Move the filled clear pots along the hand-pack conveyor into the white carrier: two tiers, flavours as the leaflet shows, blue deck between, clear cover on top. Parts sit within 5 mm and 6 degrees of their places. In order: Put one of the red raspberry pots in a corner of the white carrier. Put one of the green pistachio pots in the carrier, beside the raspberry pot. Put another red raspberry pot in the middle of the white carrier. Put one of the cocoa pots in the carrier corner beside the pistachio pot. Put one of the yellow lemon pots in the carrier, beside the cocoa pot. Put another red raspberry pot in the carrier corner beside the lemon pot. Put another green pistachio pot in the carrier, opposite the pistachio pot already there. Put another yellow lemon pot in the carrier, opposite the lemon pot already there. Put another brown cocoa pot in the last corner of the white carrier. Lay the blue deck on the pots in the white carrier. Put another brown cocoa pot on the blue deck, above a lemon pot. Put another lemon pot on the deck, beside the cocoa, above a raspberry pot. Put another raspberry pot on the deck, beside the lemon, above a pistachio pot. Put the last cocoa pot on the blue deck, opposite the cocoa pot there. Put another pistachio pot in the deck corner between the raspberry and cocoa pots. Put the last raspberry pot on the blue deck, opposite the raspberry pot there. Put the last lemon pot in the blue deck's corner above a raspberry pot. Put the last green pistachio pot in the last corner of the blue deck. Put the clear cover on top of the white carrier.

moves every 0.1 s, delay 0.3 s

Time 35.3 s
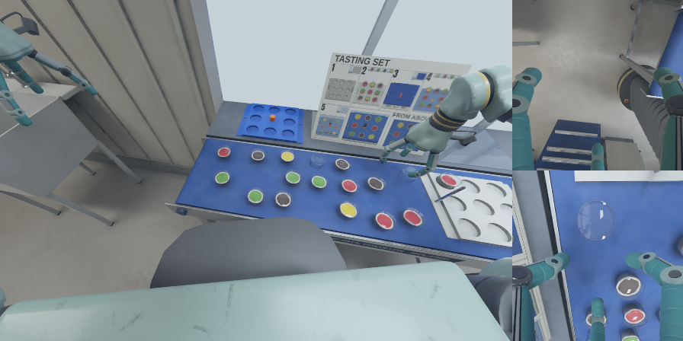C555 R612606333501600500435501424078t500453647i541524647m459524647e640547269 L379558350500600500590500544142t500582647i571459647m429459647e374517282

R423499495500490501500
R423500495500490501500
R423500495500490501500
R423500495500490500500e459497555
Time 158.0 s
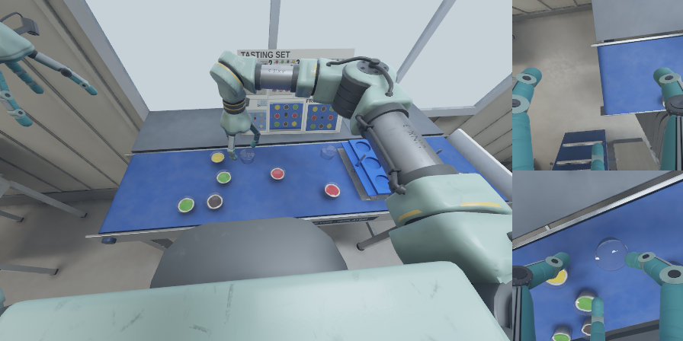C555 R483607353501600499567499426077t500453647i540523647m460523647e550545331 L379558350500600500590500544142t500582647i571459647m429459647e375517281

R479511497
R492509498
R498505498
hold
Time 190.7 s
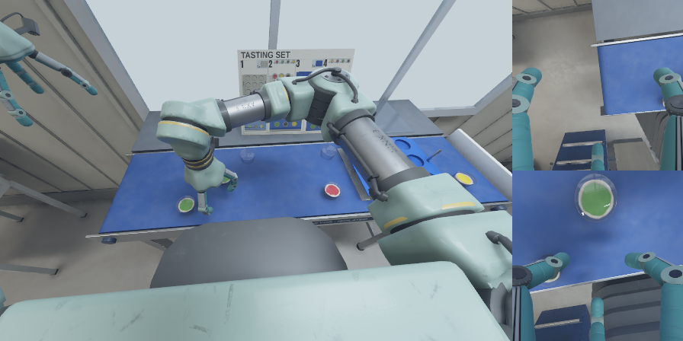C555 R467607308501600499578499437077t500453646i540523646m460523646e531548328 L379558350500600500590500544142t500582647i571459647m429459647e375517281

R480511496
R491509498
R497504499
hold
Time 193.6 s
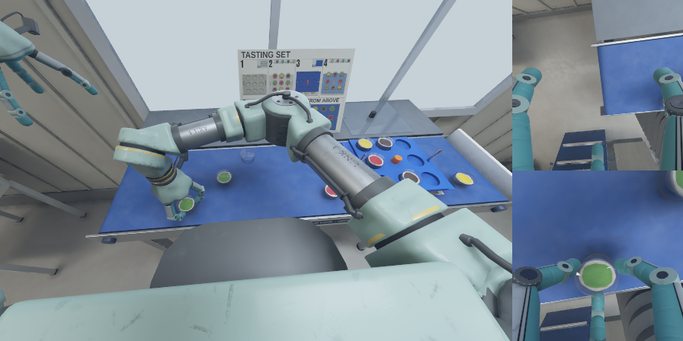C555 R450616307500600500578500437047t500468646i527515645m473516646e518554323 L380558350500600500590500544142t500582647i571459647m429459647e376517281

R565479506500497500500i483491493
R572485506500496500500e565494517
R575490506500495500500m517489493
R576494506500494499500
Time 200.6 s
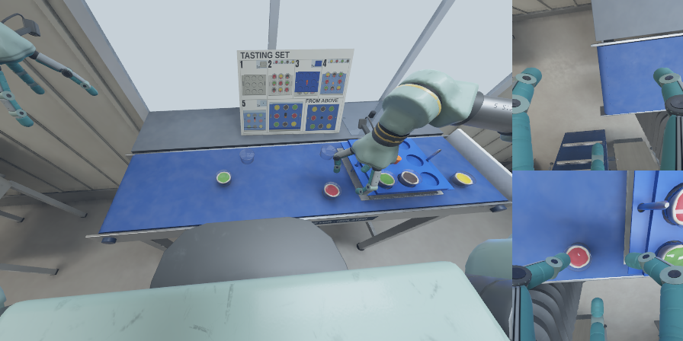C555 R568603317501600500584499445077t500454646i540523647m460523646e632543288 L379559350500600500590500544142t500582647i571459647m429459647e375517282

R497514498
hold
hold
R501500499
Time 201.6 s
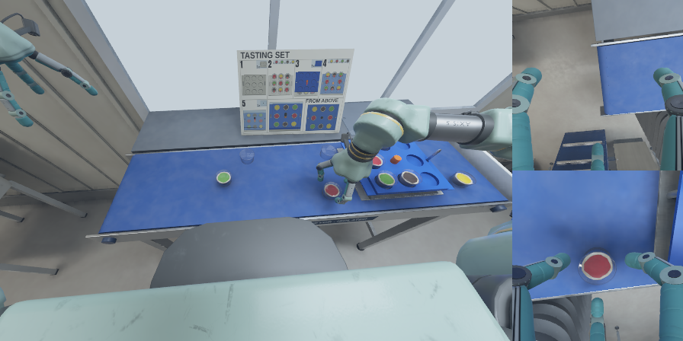C555 R563613316500600500581500441077t500454646i540523647m460523646e629548292 L379559350500600500590500544142t500582647i571459647m429459647e375517281

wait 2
R500506499t500508501i493496500m507496501
R500512500t500512501i490494500m511494501
R500516499t500512501i490494500
R500516499t500503499i496498499m504498499
R501511499t500512496i485491495m514492495
Rt500519493i476486490m523487490
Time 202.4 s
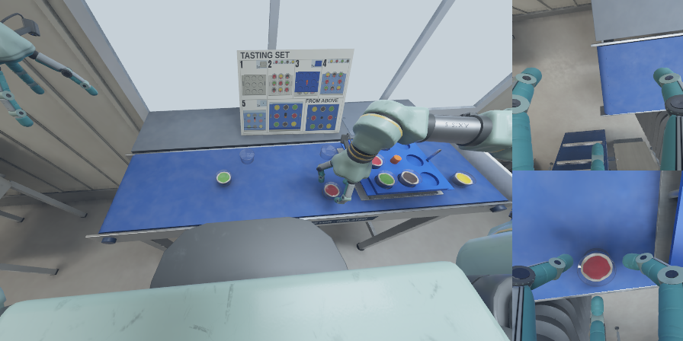C555 R563615317500600500581500442061t500462647i534520647m466519647e629549292 L379559350500600500590500544142t500582647i571459647m429459647e375517282

Rt500524492i472484487m528484487
Rt500523492i473484487m528484487
Rt500521492i475485488m526485488
R500499499t500519493i477486490m523487490
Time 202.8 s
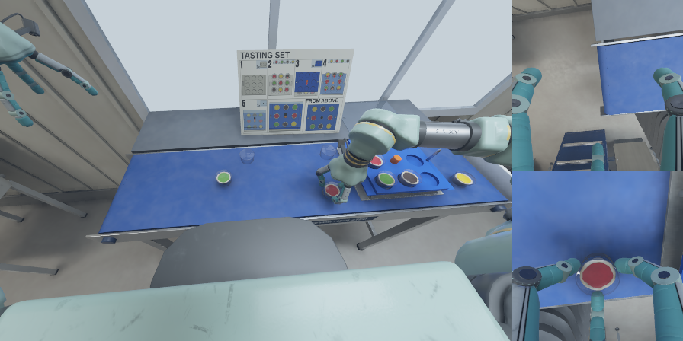C555 R563618317500600500581500441048t500468645i527516645m472516645e629551292 L379559350500600500590500544142t500582647i571459647m429459647e375517281

R500495499t500517494i479487491m521488491
R501489499t500516495i480488492m520488492
R502476500m519488493
R506465501500501500500t500515495i481489493m519489493
R516455504500505500500i482489493m518489493
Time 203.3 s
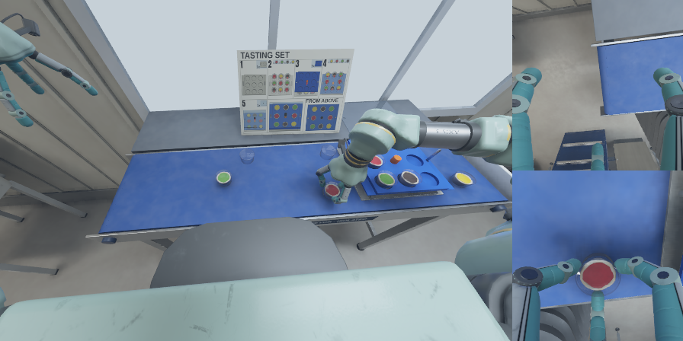C555 R563618317500600500581500441048t500468646i528516645m472516645e629550292 L379559350500600500590500544142t500582647i571459647m429459647e375517281

R529451508500510500500t500514495m518490493
R544455513500516500500t500514496i483490494m517490494
R555462517500520500500t500513496i484490494m516491494
R563472520500523500500
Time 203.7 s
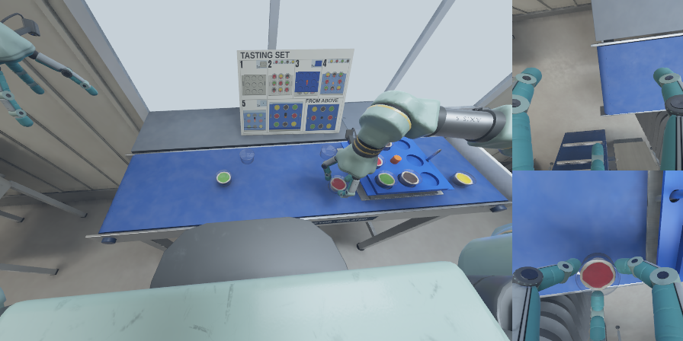C555 R567606318500600500579500438048t500468646i528516646m472516646e631545288 L379559350500600500590500544142t500582647i571459647m429459647e375517281

R567479521500524500500i485491494
R569486522500525500500t500512496i485491495m515491495
R569490522500525500500
R570493522500525499500
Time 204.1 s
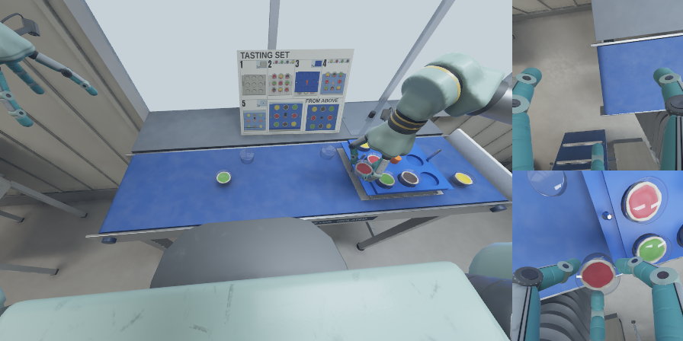C555 R586596324500600500562500422048t500468646i528516646m472516646e637542276 L379558350500600500590500544142t500582647i571459647m429459647e374517282

R570495522500525499500m514491495
R570497522500525499500
R569500522500525499500i486492495
R568506521500523499500
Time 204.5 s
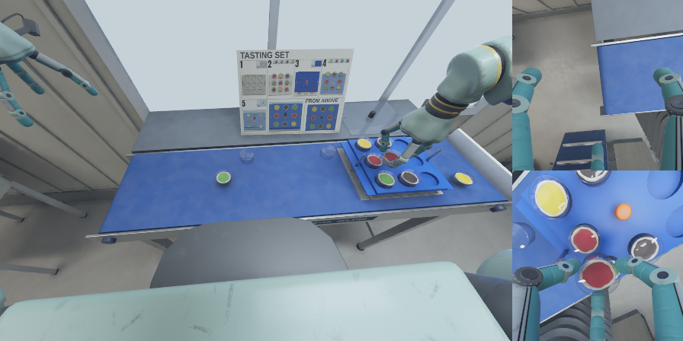C555 R608593331499600500539500408048t500468646i528516646m472516646e640544269 L379558350500600500590500544142t500582647i571459647m429459647e374517282

R565512520500520499500e497499507
R553521516501515499500t500511496m514492495
R539526512501509499500i487492495
R523526507t500511497
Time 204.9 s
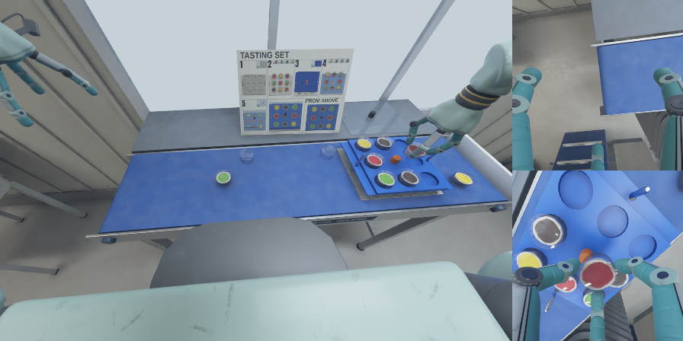C555 R629595337499600499514500401048t500468646i528516646m472516646e640544268 L379558350500600500590500544142t500582647i571459647m429459647e374517282

R511521503i486491495
R503512500t500512496i485491494m515491494
R500505499m515491495
Rt500512496i486492495m514492495
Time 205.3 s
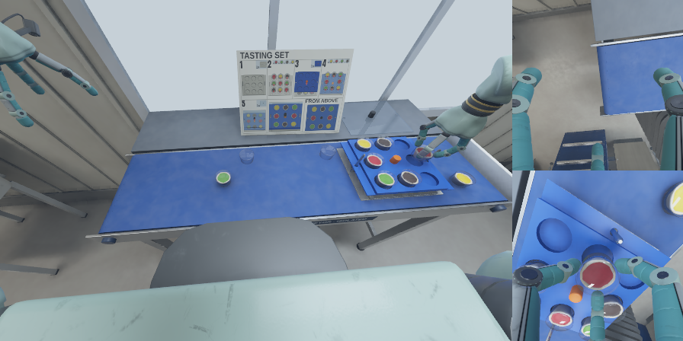C555 R639603340500600500506500400048t500468646i528516646m472516646e640546269 L379559350500600500590500544142t500582647i571459647m429459647e374517281

hold
hold
hold
hold
R499498499
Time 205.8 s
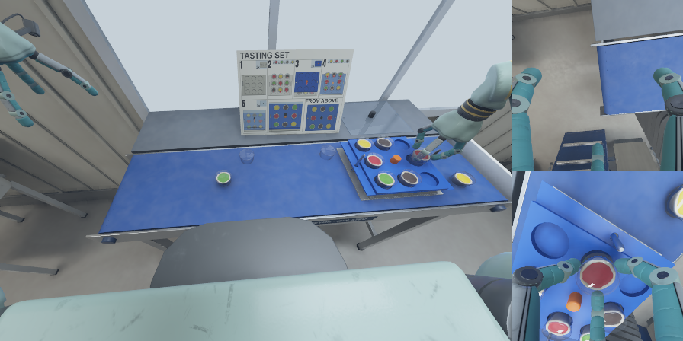C555 R640605340500600500506500400048t500468646i528516646m472516646e640546269 L379559350500600500590500544142t500582647i571459647m429459647e374517281

R498498499
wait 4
R499499499
R499501499
R499504499
R499505499
R499506499
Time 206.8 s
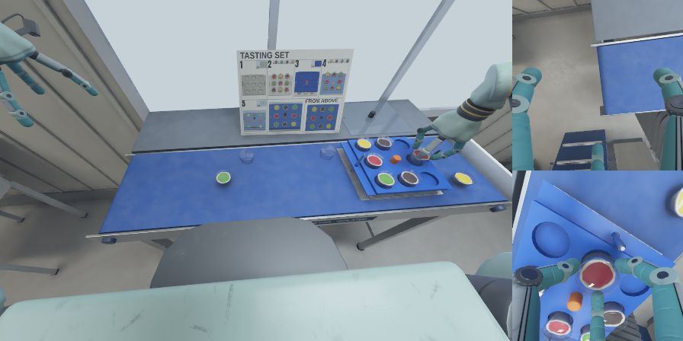C555 R639605340500600500506500400048t500468646i528516646m472516646e640546269 L379559350500600500590500544142t500582647i571459647m429459647e374517282

R500506499
R500505499
R500504498
hold
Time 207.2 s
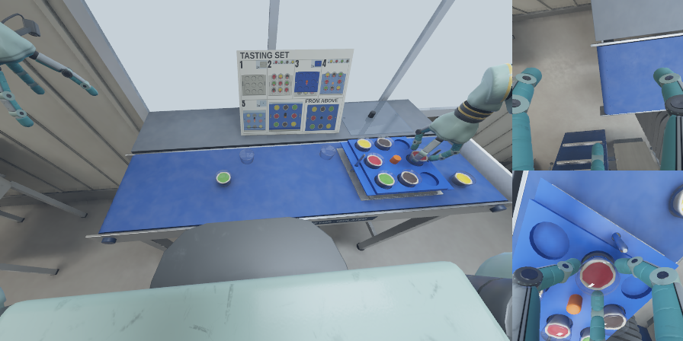C555 R639607340500600500506500400048t500468646i528516646m472516646e640547270 L379559350500600500590500544142t500582647i571459647m429459647e374517282

hold
hold
R499499499t500509498i489494497m511494497
Rt500503499i496498499m504498499
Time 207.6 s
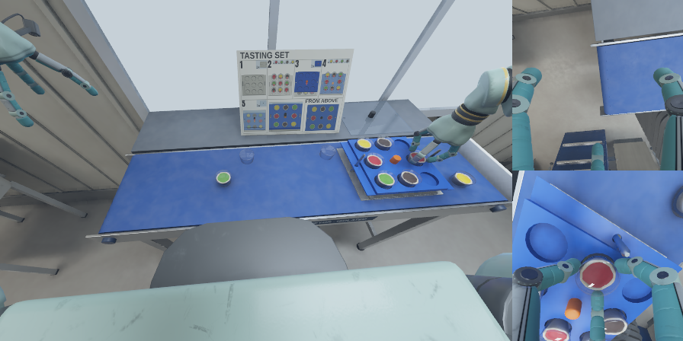C555 R639608340500600500506500400048t500468646i528516646m472516646e640547269 L379559350500600500590500544142t500582647i571459647m429459647e374517282

Rt500499500i501500500m499500500
R499498499t500498500i502501500m498501500
R500494499t500497500i503502500m497502500
R500488499t500496500i503502500m496502500
R501476499t500488500i510506500m490506500
R503466497
R512461494
R524462489i504502500
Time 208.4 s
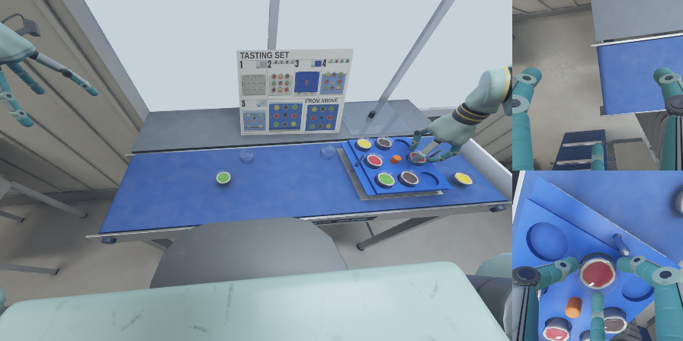C555 R639606340500600500506500400061t500461646i533519646m467519646e640546269 L379559350500600500590500544142t500582647i571459647m429459647e374517281

R539475483
R551490479
R559506476
R562516475
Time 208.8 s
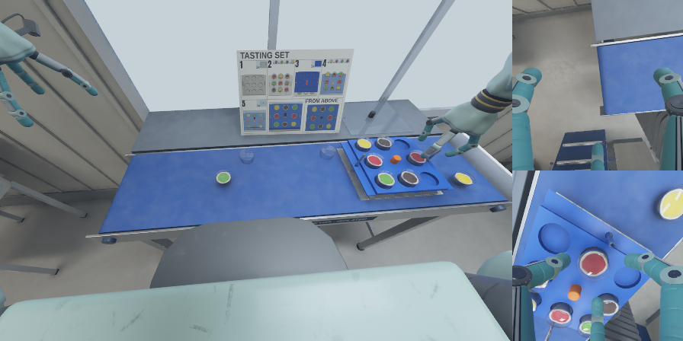C555 R644595339500600501506500400076t500454646i540523646m460523646e641544267 L379559350500600500590500544142t500582647i571459647m429459647e374517281

R560525475
R556530476
R545534480
R533534485
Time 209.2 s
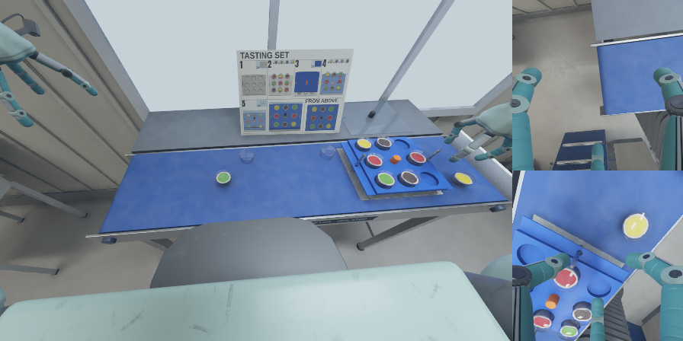C555 R664598330499600500506500400077t500454646i540523646m460523646e642545264 L379559350500600500590500544142t500582647i571459647m429459647e374517282

R519529491
R509522495
hold
R500505498
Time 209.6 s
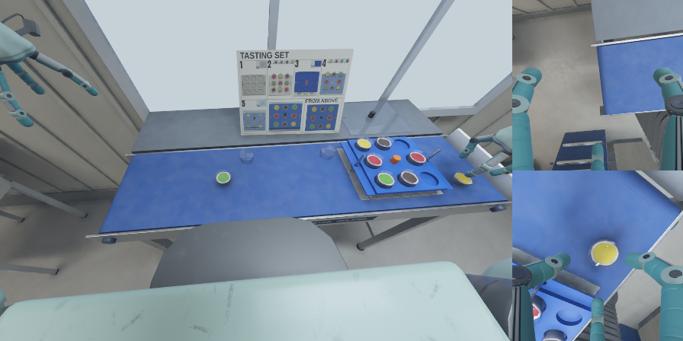C555 R676608325499600500506500400077t500454646i540523646m460523646e642548263 L379559350500600500590500544142t500582647i571459647m429459647e374517282

hold
hold
R499499499
hold
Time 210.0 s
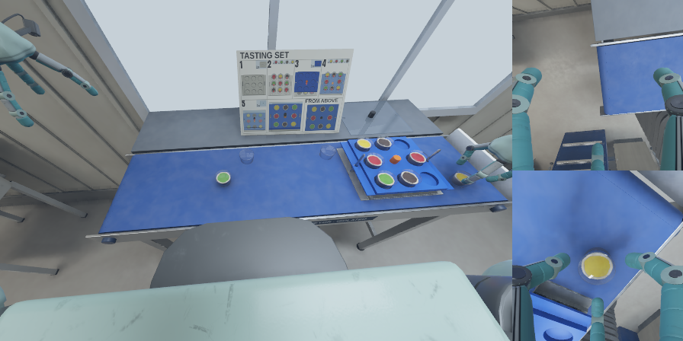C555 R677613325500600500506500400077t500454646i540523646m460523646e642549263 L379559350500600500590500544142t500582647i571459647m429459647e374517282

R499500499t500504500i496498500m504498500
R499505500t500512500i490494500m510494500
R499511500i490494500
R499515500t500511500i490494500m509495500
R499514499t500506499i492495498m508495498
R499510499t500502500i498499500m502499500
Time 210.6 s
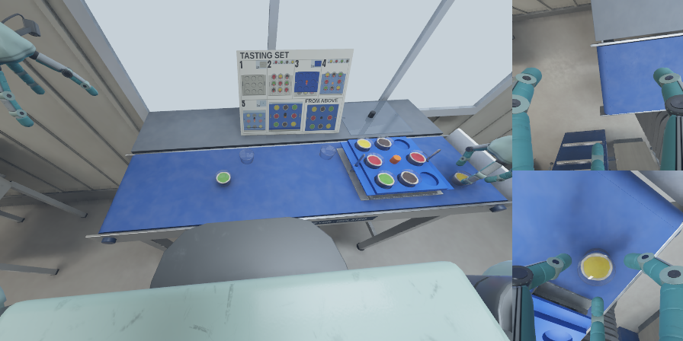C555 R677614325500600500506500400064t500460646i535520646m465520646e642549264 L379559350500600500590500544142t500582647i571459647m429459647e374517282

Rt500506498i493496498m508496498
Rt500515496i482490494m518490494
Rt500522491i473484487m527484487
Rt500520493i476486489m524485489
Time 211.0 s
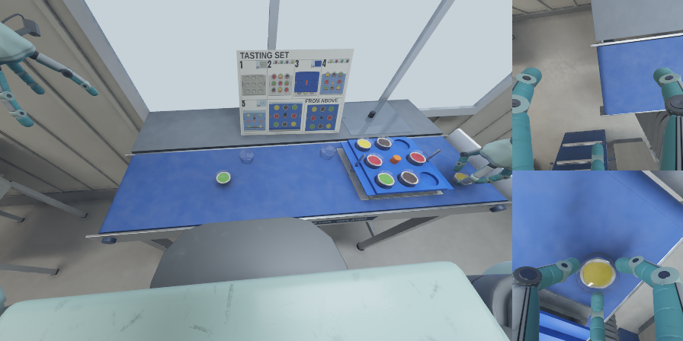C555 R677618325500600500506500400052t500467646i529517646m470517646e642550264 L379559350500600500590500544142t500582647i571459647m429459647e374517282

R499498498t500517494i479488491m521487491
R499494498t500514496i482489493m518489493
R499489499t500513496i484490494m516490494
R498478499t500512496i485491494m515490494
R495468499500499500500t500511496i486492495m514491495
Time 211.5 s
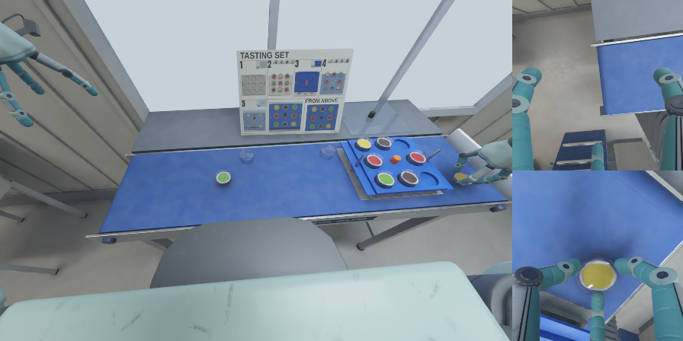C555 R677619325500600500506500400047t500469646i527516646m472516646e642550264 L379559350500600500590500544142t500582647i571459647m429459647e374517282

R487463497500493500500i487493495m513492495
R479463497500487500500t500510497i487493496m513492496
R471469495500481500500t500511497
R466475495500478500500m513492495
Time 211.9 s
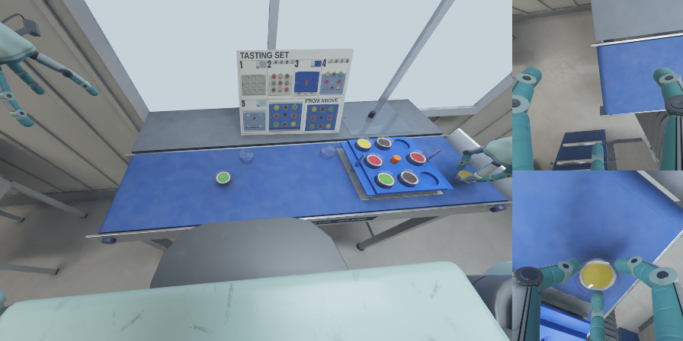C555 R676611325500600500508500400048t500468646i528516646m472516646e642549262 L379559350500600500590500544142t500582647i571459647m429459647e374517282

R462482494499477500500i487492495
R460487494499476500500
R459490494500476500500t500510497i488493496m512492496
R459493494500476500500
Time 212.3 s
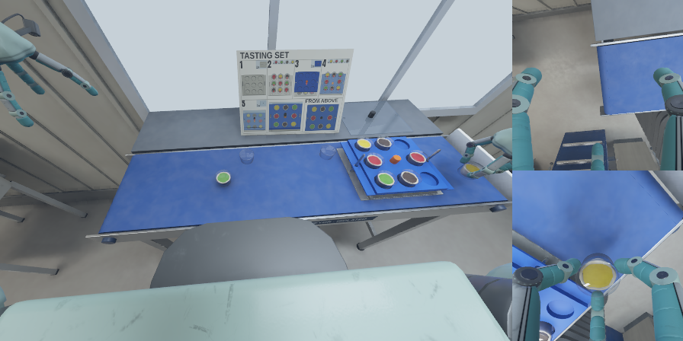C555 R668603324500600500526500403048t500468646i528516646m472516646e643548257 L379559350500600500590500544142t500582647i571459647m429459647e374517282

R459495494500476500500
R459497494500477501500
R460501494500482501500i489493496m511493496
R462506494500488501500
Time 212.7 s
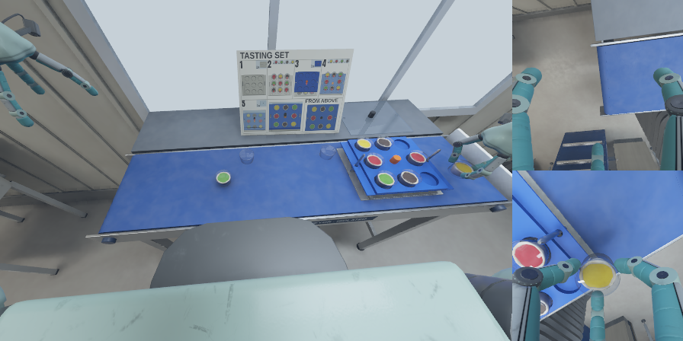C555 R654601323501600500553500415048t500468646i528516646m472516646e644548253 L379559350500600500590500544142t500582647i571459647m429459647e374517282

R472509495500493500500
R483511496
hold
R497504498500500501500
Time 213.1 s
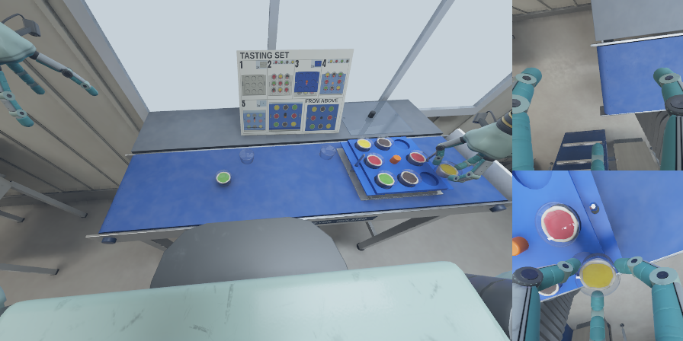C555 R643602322500600500566500425048t500468646i528516646m472516646e644549251 L379559350500600500590500544142t500582647i571459647m429459647e374517282

hold
hold
hold
hold
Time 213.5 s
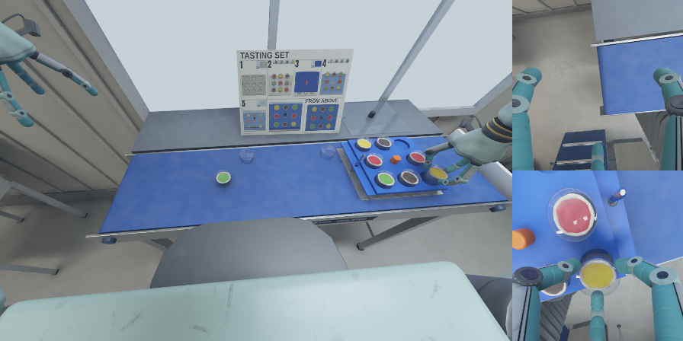C555 R640604321500600500567500426048t500468646i528516646m472516646e644549251 L379559350500600500590500544142t500582647i571459647m429459647e374517282

R500501499
R500503499
R500505499
R500506499
R499506499
